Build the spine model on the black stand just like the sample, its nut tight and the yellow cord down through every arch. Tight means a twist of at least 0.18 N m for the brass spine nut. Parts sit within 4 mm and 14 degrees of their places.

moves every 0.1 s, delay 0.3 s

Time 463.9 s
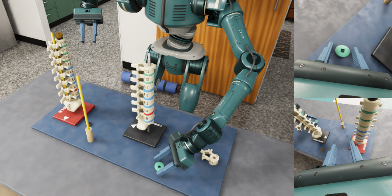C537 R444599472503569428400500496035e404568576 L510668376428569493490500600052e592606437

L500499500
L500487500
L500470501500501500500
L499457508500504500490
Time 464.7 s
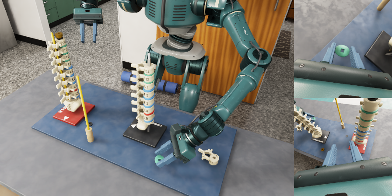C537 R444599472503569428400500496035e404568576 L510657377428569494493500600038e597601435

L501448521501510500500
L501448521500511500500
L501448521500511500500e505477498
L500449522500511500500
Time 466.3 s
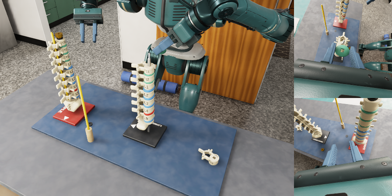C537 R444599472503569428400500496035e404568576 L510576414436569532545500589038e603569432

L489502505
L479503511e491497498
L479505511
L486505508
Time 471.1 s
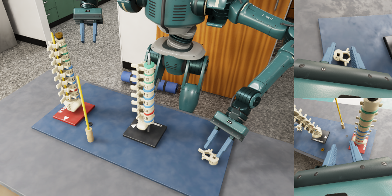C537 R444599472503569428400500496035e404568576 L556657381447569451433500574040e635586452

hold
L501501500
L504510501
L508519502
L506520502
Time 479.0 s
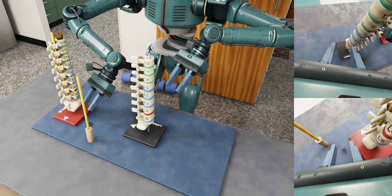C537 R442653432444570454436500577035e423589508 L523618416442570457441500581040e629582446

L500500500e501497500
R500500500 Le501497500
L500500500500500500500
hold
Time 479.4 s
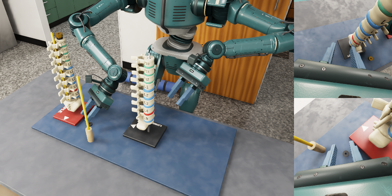C537 R439660428439569462446499584035e429594504 L525627414440570461445500584040e631584448

L500500500
R501504501
R504512503
R505518504
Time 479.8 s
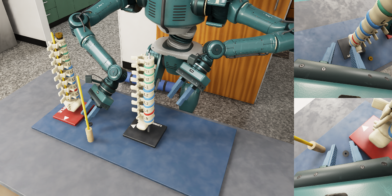C537 R439660428439570461446499584035e429594504 L525627414440570461446500584040e631583448

R503519502
R501517501
R500512500
R500508500
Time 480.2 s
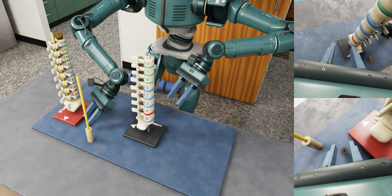C537 R441667430439570461446499584035e431598504 L525627414440570461446500584040e631583448

hold
hold
hold
R500502501500500500478
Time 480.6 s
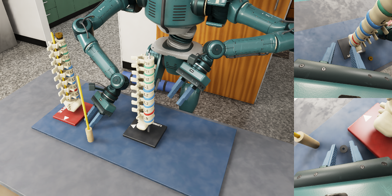C537 R441670429439569461446500584035e432600504 L525627414440570461446500584040e631583448

hold
hold
hold
hold
hold
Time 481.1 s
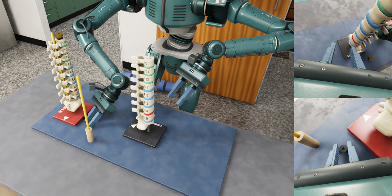C537 R441670429439569461446500584020e432600504 L525627414440570461446500584040e631583448

R500494500501500499492e498491498
R500479501e494486499
R507465503500497500500e490480501
R520459507500493500500e490478501
R529457509500491500500
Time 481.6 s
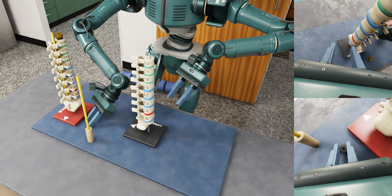C537 R441668429440570461446500584020e430597504 L525627414440570461446500584040e631583448

R530456510500490500500
R529455510500489500500
R527454509500489501500
R525452508500489501500
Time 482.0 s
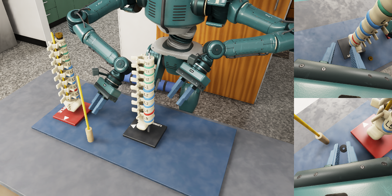C537 R450650433444570455437500578020e426588504 L525627414440570461446500584040e631583448

R524452508501490500500e497472500
R523451507501490500500
R523451505500489500500
R523451504500489500500
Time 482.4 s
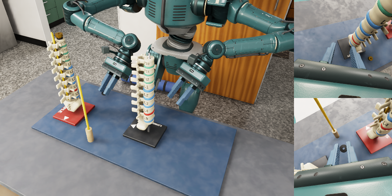C537 R462630437452569446425500566020e424577505 L525627414440570461446500584040e631583448

R522450503500489500500
R523451500500489500500
R525452497500489500500e510472497
R528454492500489500500
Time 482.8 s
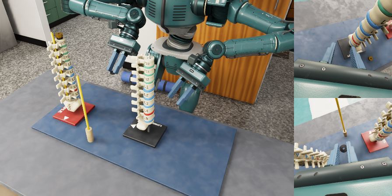C537 R472608439462569439415500553020e425566505 L525627414440570461446500584040e631583448

R532457488500488500500
R536465482500489500500
R541475476500489500500
R540486474500491500500
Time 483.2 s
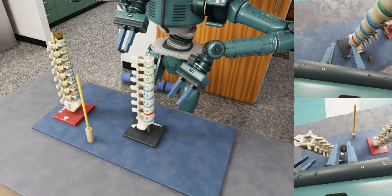C537 R483587437473570434407500538020e431555502 L525627414440570461446500584040e631583448

R534495477499493500500
R523500483
R509502492499498499500
hold
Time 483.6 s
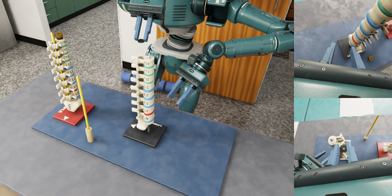C537 R498578428482570431403499525020e441551496 L525627414440570461445500584040e631583448

R499500500500500500500
hold
hold
R497502488
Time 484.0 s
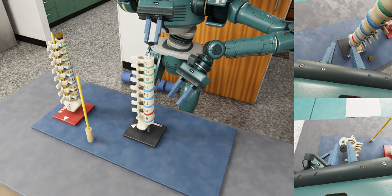C537 R504578423485569430402500521020e445552493 L525627414440570461446500584040e631583448

R495504478
R496507480
R498508489
R499507496
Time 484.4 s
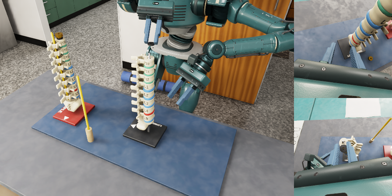C537 R503579420484570430402500521020e446553492 L525627414440570461446500584040e631583448

R499506499
hold
hold
hold
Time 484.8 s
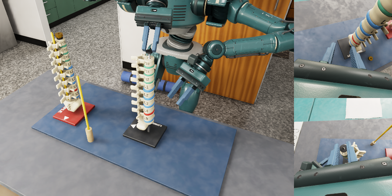C537 R503582416485569430402500521020e447554492 L525627414440570461446500584040e631583448

R500504501
R500507500
R499509500
R500508501
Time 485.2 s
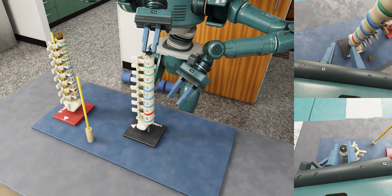C537 R503583416485569430402500521020e447555492 L525627414440570461446500584040e631583448

R500506500
hold
R499501500
hold
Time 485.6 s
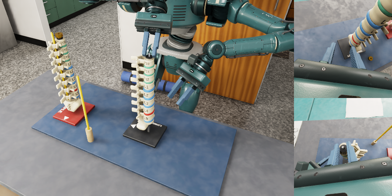C537 R503586416485569429402500521020e446556492 L525627414440570461446500584040e631583448

R499501500501500500510 L499502502
L497511512503498496500
R500499502500500500500 L495522524506495491500
R503490511 L490526535508495489500
R504480520 L486525542509495488500
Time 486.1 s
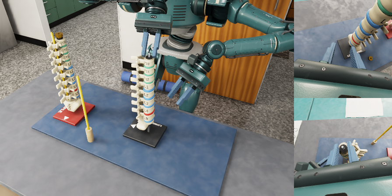C537 R503586416485570430402500521030e446557492 L524629416442572461445500583040e630584447

R500475527 L482522545509496488500e456512477
R492476529500499500500 L479520545509498488500
R476484526500497500500 L476518544510499488500
R461491522500496500491e460499528 L474518543510499487500
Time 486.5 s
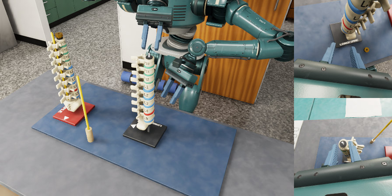C537 R504580422485569430402500521030e445554493 L520639431456584467439500579040e620589441

R454494520501496500500 L471518538511499486500
R453493520501496500500 L469519531511498486500
R454493520500496500500 L470522516511497486500
R454492520500496500500 L472524503512497487500
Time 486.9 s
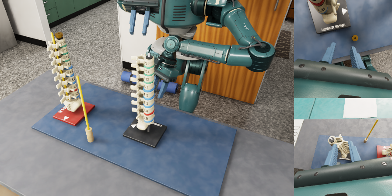C537 R489574434488569429401500516021e429552505 L507648451477595481437500578040e589596433

R455490520501496500500 L478522492510497489500
R456489521501496500500 L484518486507497492500
R456489521500496500500 L492510489504498496500
R456490521500495500500 L498503495
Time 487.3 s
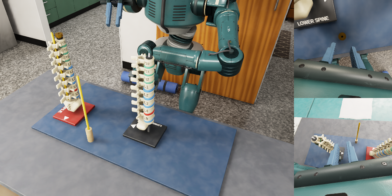C537 R471570442493569428401500510021e417555518 L496657455495600495434500575040e572600434

R456489522500494500500
R457489522500494500500e489507543
R463491519501495500500
R472493515500495500500
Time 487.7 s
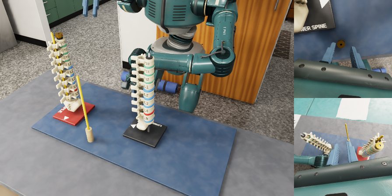C537 R452566451498569428400500503021e407560537 L493660451500600500432500574040e566601436

R484497508
hold
L500500500
hold
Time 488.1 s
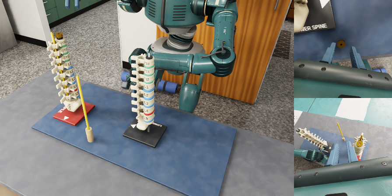C537 R437562459504569428400500495021e403564554 L493660451500600500432500574040e566601436

L500502500
L503512500
L506522500
L505522500
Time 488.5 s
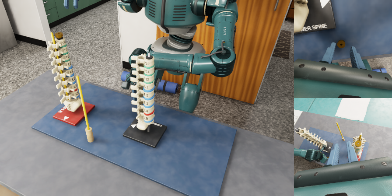C537 R437562459504569428400500495021e403564554 L493661451500600500432500574040e566601436

L502515500
L500508500
hold
hold
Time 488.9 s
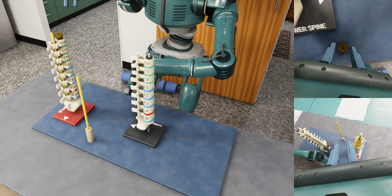C537 R437562459504569428400500495021e403564554 L495669451500600500432500574040e568605437

hold
L500499500500500500476
hold
hold
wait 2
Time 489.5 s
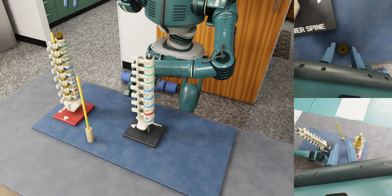C537 R437562459504569428400500495021e403564554 L495669451500600500432500574035e568605437

hold
L500493500
L500480500500499500500
L497467503500496500500
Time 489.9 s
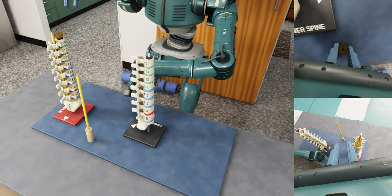C537 R437562459504569428400500495021e403564554 L495669451500600500432500574025e568605437

L491459509500491500500
L487455513500486500500
L486454514500484500500
L487453512500484499500
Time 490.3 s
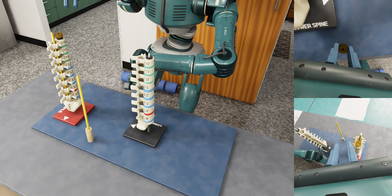C537 R437562459504569428400500495021e403564554 L493657452500600500427500569025e566600435

L488452509501484499500
L488451506501484500500e484468498
L490451503500484500500e487457497
L492451499500483500500e491452498
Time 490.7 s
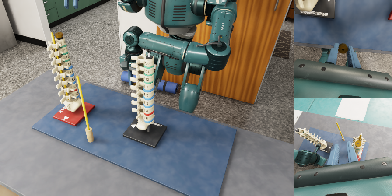C537 R437562459504569428400500495021e403564554 L488639457500600500415500552025e560595435

Re500500500 L494451496500483500500e495452500
L496450492500483500500e498456502
L499451488500483500500e501456504
L502454483500483500500e506460504
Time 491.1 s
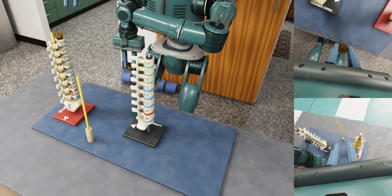C537 R437562459504569428400500495021e403564554 L484617458500600500404500529025e554578434

L505456477500483500500e510462505
L509460471500484499500e513467505
L513465466500484499500e516471505
L516472462500485500500e519476503
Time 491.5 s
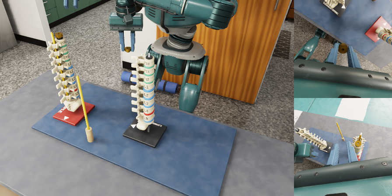C537 R437562459504569428400500495021e403564554 L485593451500600500400500500025e556555436

L519478459499487500500
L520485461499489500500
L517491467500492500500e514491501
L511495478500495500500e509490503
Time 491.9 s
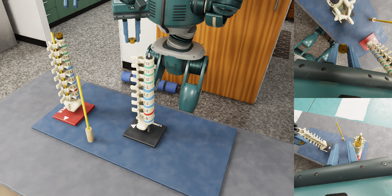C537 R437562459504569428400500495021e403564553 L490581437500600501402500480025e562546437

L505497490
hold
hold
hold
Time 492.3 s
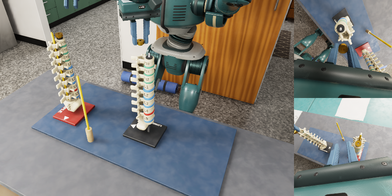C537 R437562459504569428400500495021e403564553 L497578425500600501405500470025e568542438

L507501493
L513502485
L515503482
L513504484
L507505490
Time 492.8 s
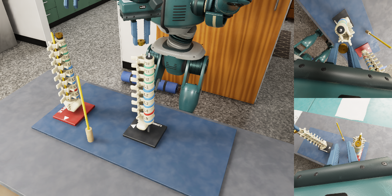C537 R437562459504569428400500495021e403564553 L499578423500600500405500470025e570543437

L502505496
L500505500
L500505501
hold
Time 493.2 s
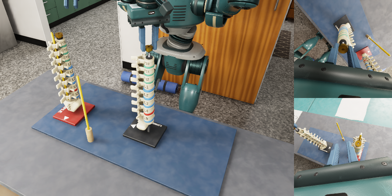C537 R437562459504569428400500495021e403564553 L503580417500600500405500470025e573544436

L500504500
hold
hold
L501503499
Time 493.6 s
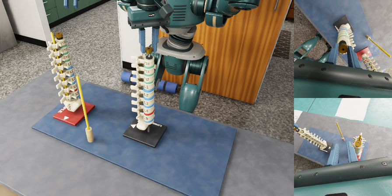C537 R437562459504569428400500495021e403564553 L503581417499600500405499470025e573545436

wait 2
L502503499
L502503500
L501503501
L499500502
hold
L498499502
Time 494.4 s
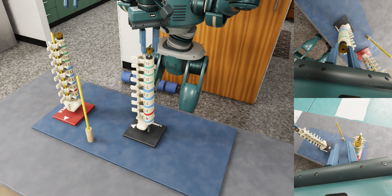C537 R437562459504569428400500495021e403564553 L503581417500600500405500470025e573545436

hold
L497499501500500500500
L497499500
L498499500
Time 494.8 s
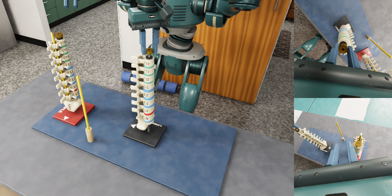C537 R437562459504569428400500495021e403564553 L503582417500600500405500470025e573545436

hold
L499499500
L499499501
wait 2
L499502501
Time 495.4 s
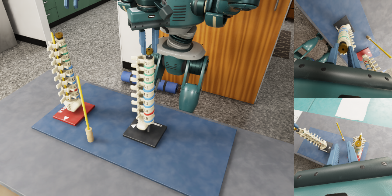C537 R437562459504569428400500495021e403564553 L503581417500600500405500470025e573545436

L499505501
L499506500
L499506500
hold
hold
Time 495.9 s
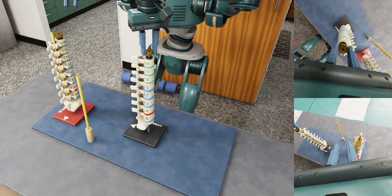C537 R437562459504569428400500495021e403564553 L503583417500600500405500470025e573545435

L499503501
hold
hold
L499503501501504500500
L499503501501521500500
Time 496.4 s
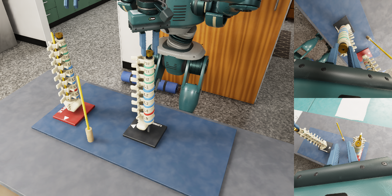C537 R437562459504569428400500495021e403564553 L503583417500600500405500469025e573546435

L499503501501540500500
L500503501501550500500
L500502501501552500500
L500502501500552500500
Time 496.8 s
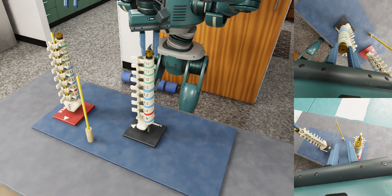C537 R437562459504569428400500495021e403564553 L503583417500600500400500499025e573547435

L500502501500552500500
L501502500501552499500e499502499
L501502500501552499500e500496501
L501502500500552500500
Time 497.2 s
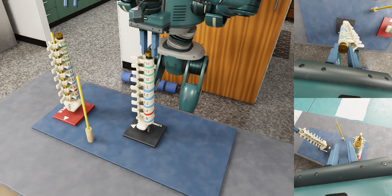C537 R437562459504569428400500495021e403564553 L503583417500600499428500569025e573549434

L501502500500552500500
L501502500501552499500
L501502499501552499500e500497501
L501502499501551500500
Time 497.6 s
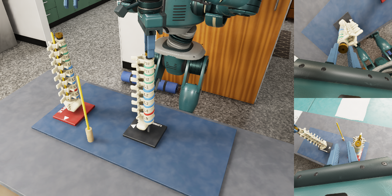C537 R437562459504569428400500495021e403564554 L503583417499600499497501600025e574549434

L501502499500551500500e501499500
L501502499500552499500
L500502499500551499500
L500501499500551499500e500498501
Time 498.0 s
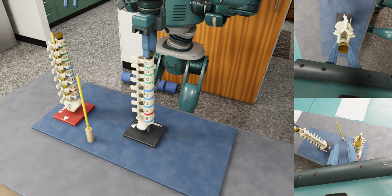C537 R437562459504569428400500495021e403564554 L503583417499600500568500574025e574549434

L500501499500551500500
L500501499501552500500e500500500
L500501499501551499500
L500501499500551500500
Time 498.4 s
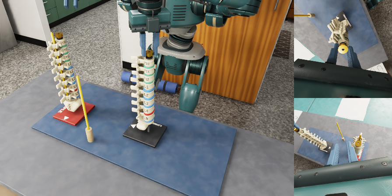C537 R437562459504569428400500495021e403564554 L503583417500600500599500515025e573549434

L499501499500551500500
L499501499500551500500
L499501499500548500500
L499501499500530500500
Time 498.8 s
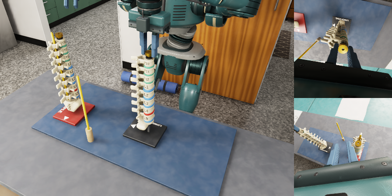C537 R437562459504569428400500495021e403564554 L503583417500600500576500435025e573550434

hold
hold
hold
L499501499500500500510
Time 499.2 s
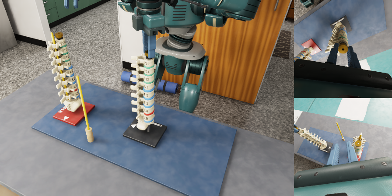C537 R437562459504569428400500495021e403564554 L503583417500600500539500408025e572552433

L499501499500500500508
hold
hold
L500500501500487501500
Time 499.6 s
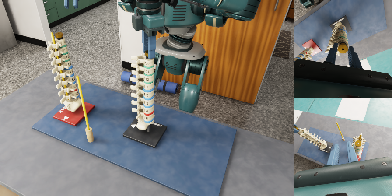C537 R437562459504569428400500495021e403564554 L503584417500600500538500408034e572552433

L501500500500465500500
L501499500499450500500e503491503
L501499501499446500500e504484505
L501499501500445500500
